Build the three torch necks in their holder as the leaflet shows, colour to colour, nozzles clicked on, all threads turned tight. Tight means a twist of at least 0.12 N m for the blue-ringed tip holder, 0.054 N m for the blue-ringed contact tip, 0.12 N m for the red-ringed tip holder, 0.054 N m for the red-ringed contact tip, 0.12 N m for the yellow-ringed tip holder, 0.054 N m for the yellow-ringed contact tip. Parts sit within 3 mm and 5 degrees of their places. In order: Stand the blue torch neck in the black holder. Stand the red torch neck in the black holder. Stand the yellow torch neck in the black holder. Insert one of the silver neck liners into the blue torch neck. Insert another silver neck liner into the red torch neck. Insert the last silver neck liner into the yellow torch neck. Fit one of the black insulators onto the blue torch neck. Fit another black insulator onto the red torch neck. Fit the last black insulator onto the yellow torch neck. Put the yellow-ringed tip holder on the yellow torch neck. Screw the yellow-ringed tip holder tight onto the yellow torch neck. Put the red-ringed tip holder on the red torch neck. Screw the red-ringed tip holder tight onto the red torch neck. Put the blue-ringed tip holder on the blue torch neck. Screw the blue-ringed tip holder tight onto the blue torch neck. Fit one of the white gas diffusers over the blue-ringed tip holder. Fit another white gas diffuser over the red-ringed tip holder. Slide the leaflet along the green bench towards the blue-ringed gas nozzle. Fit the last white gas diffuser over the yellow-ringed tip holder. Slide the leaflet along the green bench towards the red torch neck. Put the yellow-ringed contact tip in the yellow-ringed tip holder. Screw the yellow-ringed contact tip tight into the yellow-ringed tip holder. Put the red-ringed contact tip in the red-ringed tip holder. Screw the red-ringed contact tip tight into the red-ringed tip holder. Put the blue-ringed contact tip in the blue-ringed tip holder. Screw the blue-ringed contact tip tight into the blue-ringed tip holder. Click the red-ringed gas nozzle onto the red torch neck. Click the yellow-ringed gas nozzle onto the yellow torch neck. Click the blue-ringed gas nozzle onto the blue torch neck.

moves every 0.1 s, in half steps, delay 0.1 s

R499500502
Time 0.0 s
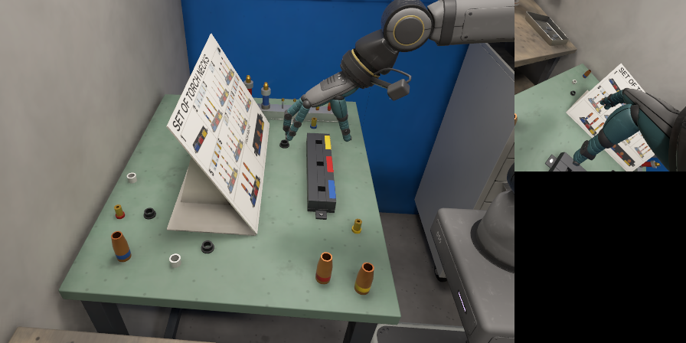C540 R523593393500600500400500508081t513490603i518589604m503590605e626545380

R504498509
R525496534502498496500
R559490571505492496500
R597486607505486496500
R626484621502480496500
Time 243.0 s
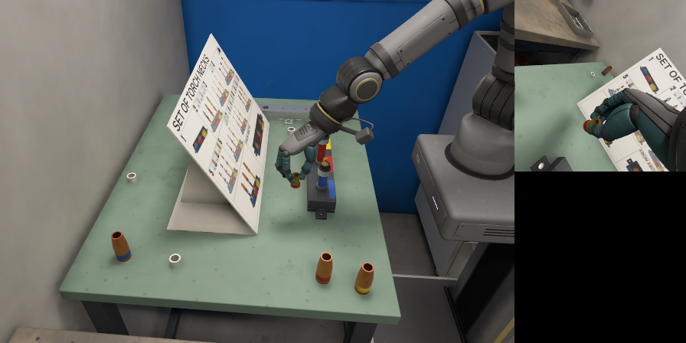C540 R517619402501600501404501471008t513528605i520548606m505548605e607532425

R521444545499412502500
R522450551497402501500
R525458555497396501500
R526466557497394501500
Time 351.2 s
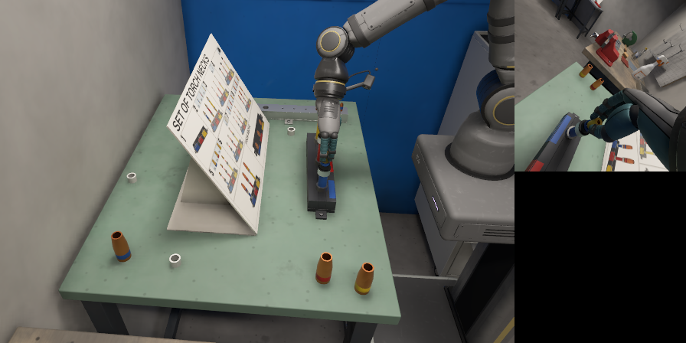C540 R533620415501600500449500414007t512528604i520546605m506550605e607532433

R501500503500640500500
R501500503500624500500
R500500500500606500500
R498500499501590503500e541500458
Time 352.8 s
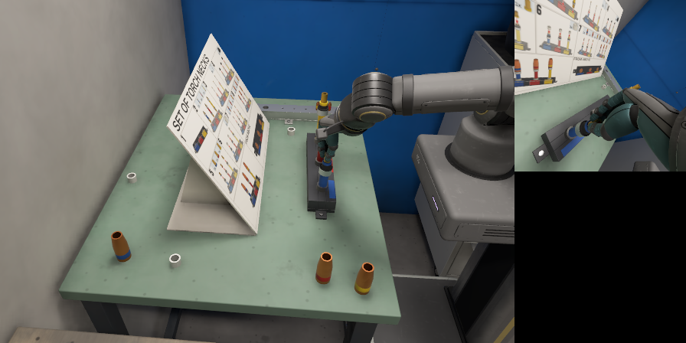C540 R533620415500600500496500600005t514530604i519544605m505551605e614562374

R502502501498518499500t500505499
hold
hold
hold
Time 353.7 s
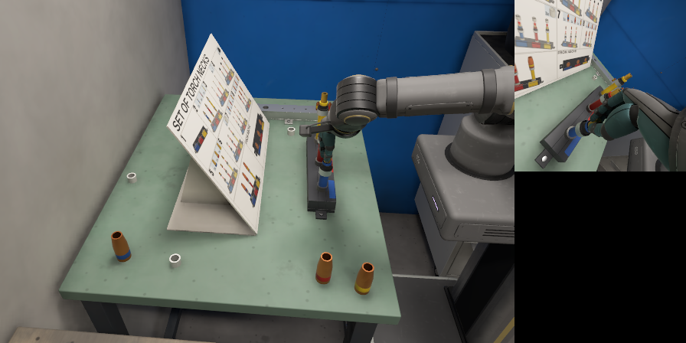C540 R533620415500600500501500600005t513530605i519544605m505551605e611556379

Re490436561
R502502501500498496500t500503499m500496499e483450557
R500502500500498484500t500501500m500499500e470474538
R497504501499500468500t500499500i500501500m500501500
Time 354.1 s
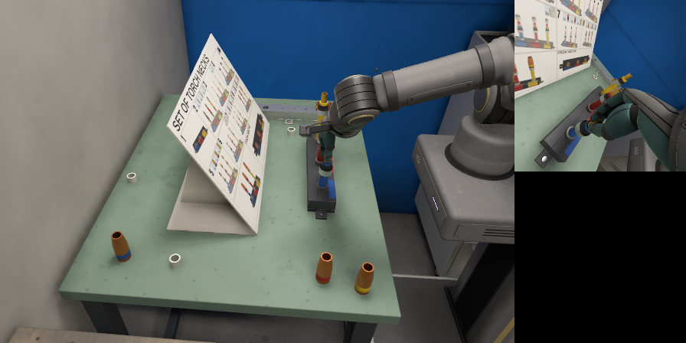C540 R533620415503600501500499600006t513529605i520544605m506551606e609548388

R496504500498500449500t500498500i500502500m500502500
R493506501498496433500t500498500i500502500m500502500
R493506501500486420500t500497500i500503500m500502500
R494508499502474417500t500493499i500511500m500507499
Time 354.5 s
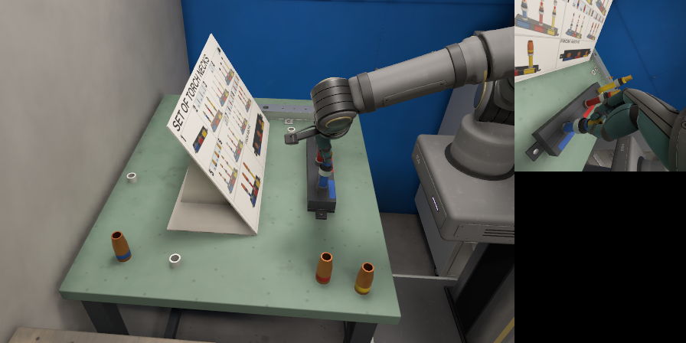C540 R533621415529596501500499600010t513527605i520546605m506553606e595555388

R495506497507458420500t500492500i500515500
R496506495512448424500i500515500m500504500
R496504495517438432500i500507500
R497506494520434438500t500499500i500500501
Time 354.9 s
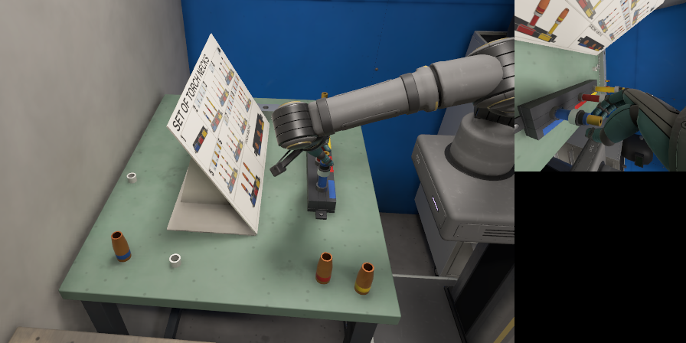C540 R533621415567573517477499597028t513520605i520562605m506560605e585565387

R499506493522428446500
R500506491526424453500i500497500e539510462
R504506493530422462500e556498460
R506504494532420467500e571488461
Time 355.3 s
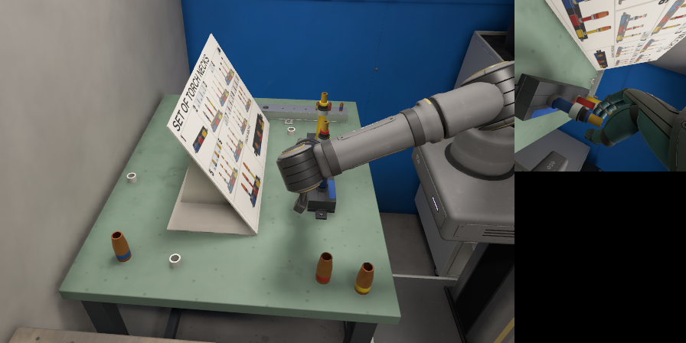C540 R533621415571546554440500580027t513519605i520559605m506559605e590568381

R506506494531416476500e586480463
R507504495528414481500
R509504496525412488500
R511502497520412493500
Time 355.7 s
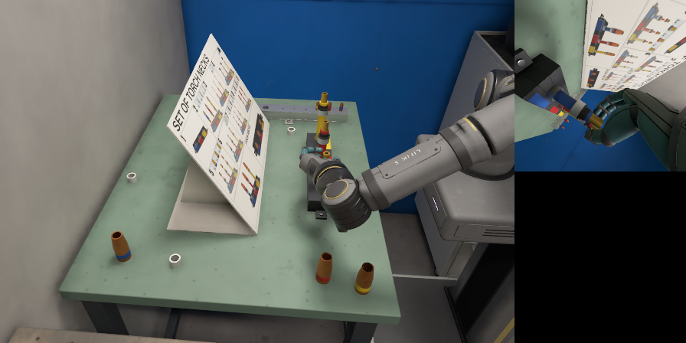C540 R533622415536523590407500537027t513519605i520559605m506559605e605565375

R510502499511416497500e610464498
R511502501505422498500e601466507
R508502502500432500500
R508502502500442500500
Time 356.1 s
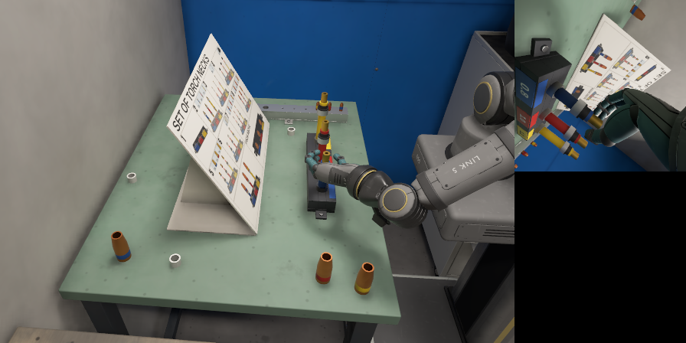C540 R533622415492517598400500492027t513519605i520559605m506559605e622559375

R505502503500452500500
R504502505500462500500
R504502505500472500500
R503500504498482499500
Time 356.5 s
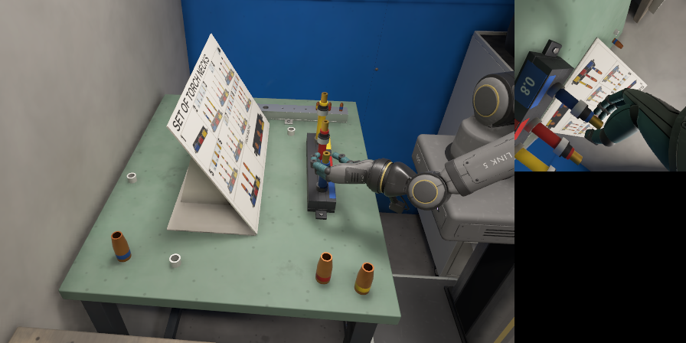C540 R533622415468517593405500468027t513519605i520559605m506559605e633561375

hold
hold
R498500504500498500500
hold
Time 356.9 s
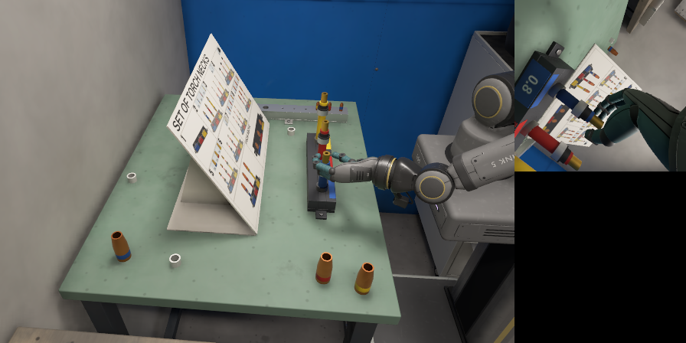C540 R534622415465518592407500464027t513519605i520559605m506559605e635561375

hold
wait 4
R496500503
hold
hold
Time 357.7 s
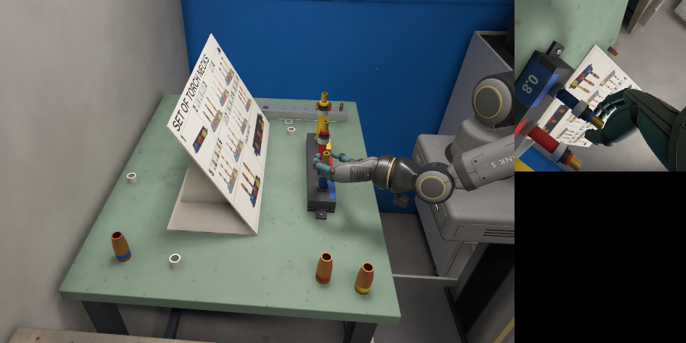C540 R533622415464518592407500463027t513519605i520559605m506559605e635562375

R499500502
hold
hold
R498498504
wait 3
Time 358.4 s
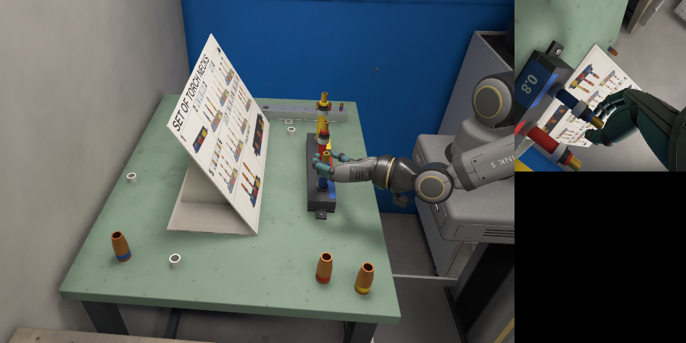C540 R533622415464518592407500463027t513519605i520559605m506559605e635562375

Rt500503500i500498500m500497500
Rt500505500i500496500m500495500
Ri500496500m500495500
Rt499505500i500496500m500494500
Rt499504500i500496500m500494500
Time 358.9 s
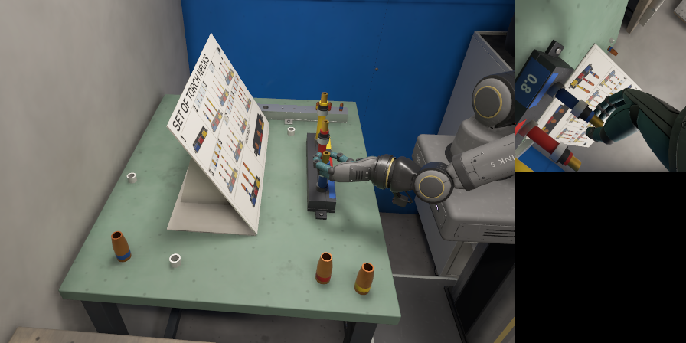C540 R533622415464518592407500463017t513524605i520555605m506554606e635562375

Rt500504500i500496500m500494500
Rt500505500i500495500m500494500
Rt500500499i500501500m500494500
Rt501509497i499497499m499496498
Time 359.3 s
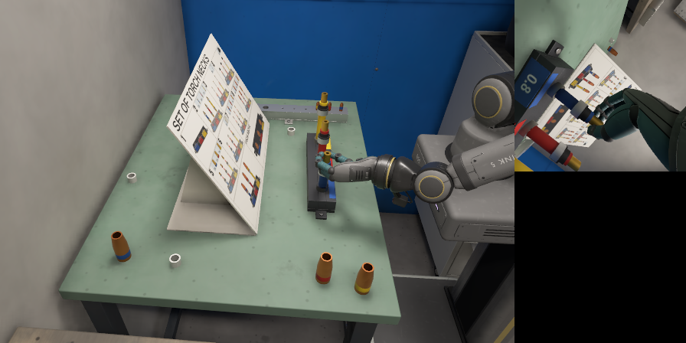C540 R533622415464518592407500463011t512526605i520552605m506547606e635562375

Rt503525489i498489495m499490493
Rt505537480i497481492m498484489
Rt506535478i497481491m498483488
Rt505531480m498485491
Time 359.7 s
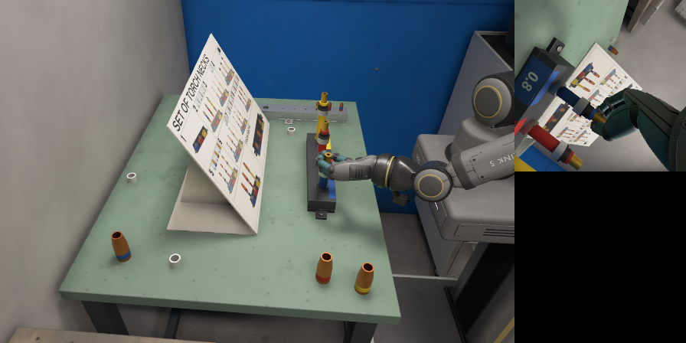C540 R533622417465518592407500464000t513537601i519546603m505541601e635562375

R500500484t505528482i497483492m499489494
R503502479m499489493e496488507
R504502472t504528482m499489493e494482511
R504500468500502500500t504529481i497482491m499488492e486476513
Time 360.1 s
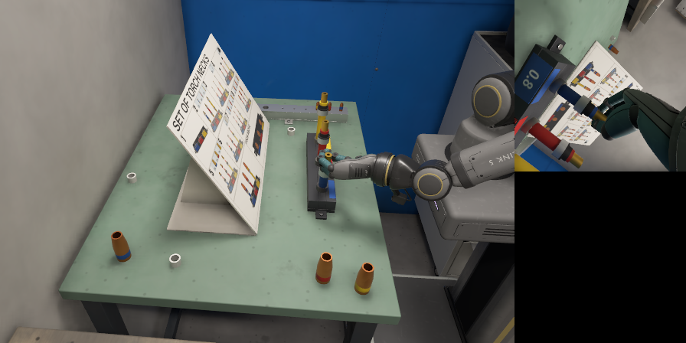C540 R534622416465518592407500465000t513537601i519547604m504539601e634561375

R498500467500524500500t505531480i497483492m499488493e459478509
R491500466500548500500t505531479m499488492e427488501
R486500467500566500500e403504495
R483502468499574497500
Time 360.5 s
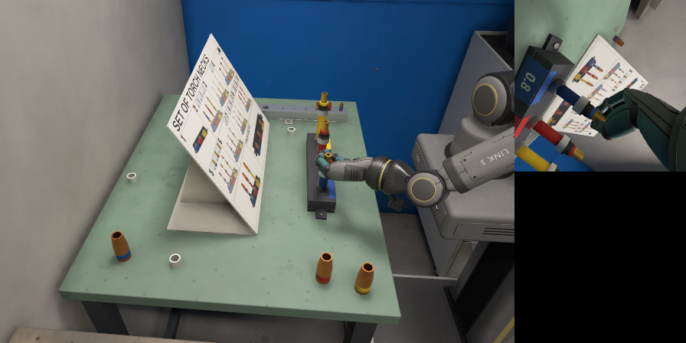C540 R534621416491517598400499491000t513535602i520545604m505539602e624559375

R480502471499578497500e397544485
R477504471497578496500e402568479
R473504474497578496500t506533478
R472504476496572498500
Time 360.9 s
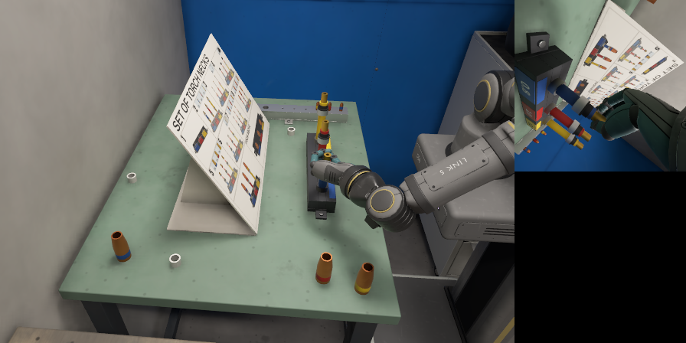C540 R534622416529517594405499530000t513535602i520545604m505539602e609567373

R477504476498552499500
R481504476498528499500
hold
hold
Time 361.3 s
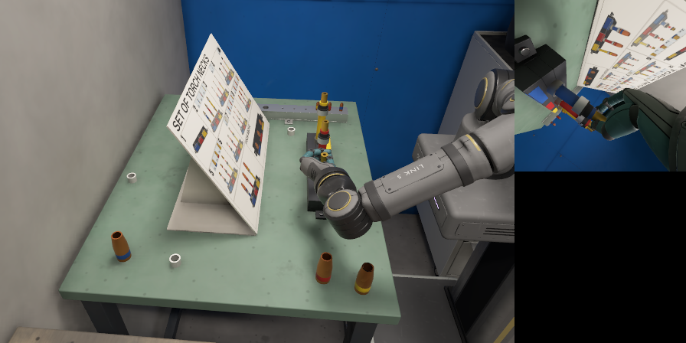C540 R533622416551517584414500552000t513536602i520546604m505539602e599573374

R484504475
hold
Re488502505
Re479490514
Re470478525
Rt506532479e463474530
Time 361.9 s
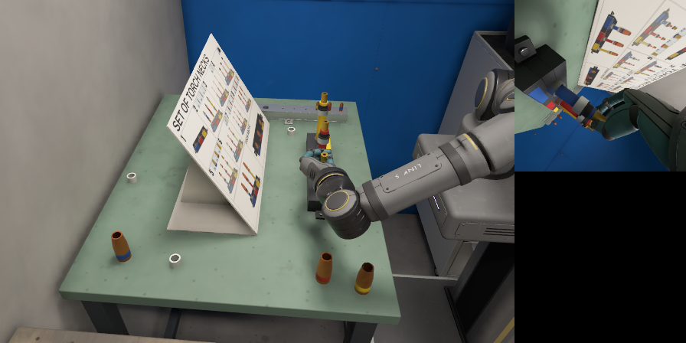C540 R533622416551517584414500552000t513536602i520546604m505539602e597571375

R487504482t502517492i498492496m499494496
R493504492t501500500i500499500m500499500
R496504495t500499500i500501500m500501500
Rt500500499i500502500
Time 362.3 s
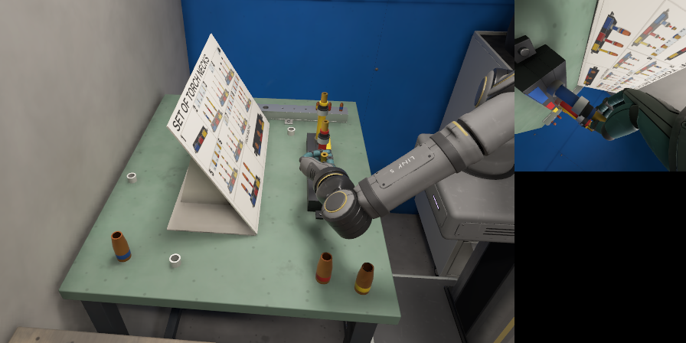C540 R533622416550518585414500551000t513533603i520547604m506540603e595567378

R500502496500492500500t500500499i500502500m499501499
R500502496500482500500t500499499i500503500m499502499
R501500494500464500500t500490501i500510500m500513500
R503500495500446500500t500486501i501514500m500518500
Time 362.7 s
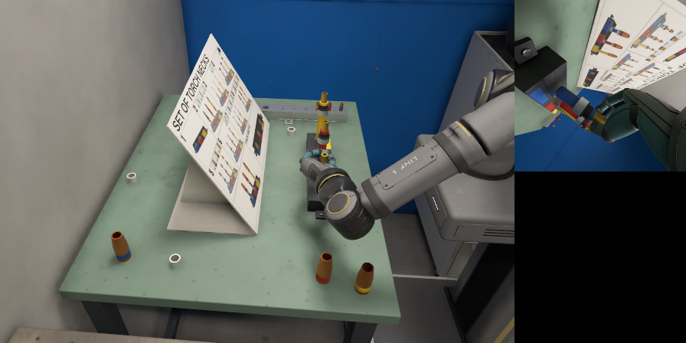C540 R533622415543518589410500544007t512530603i520552605m505546604e598565378

R506498497500432500500t500489501i500514500m500519500e582444504
R509500500500422500500t500495501i500505501m500510501
R511500501498418499500i499498501m500501502
R511502501499420497500m500497501e584452521
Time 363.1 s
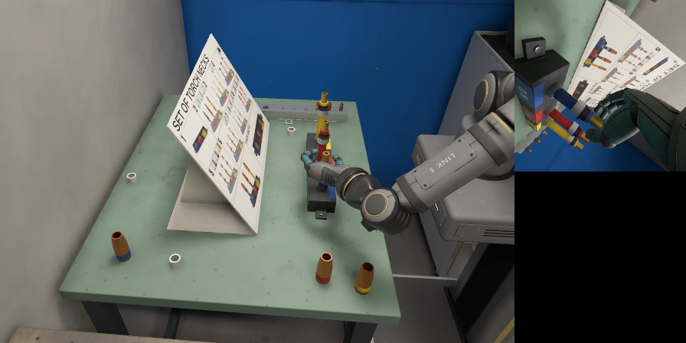C540 R532622415503517598400499504031t512519604i520562605m505563605e613556379

R511502501499430497500m500496501e573462521
R509502505501438498500e558474518
R506502506500448500500e547484514
R504500505500458500500e543494505
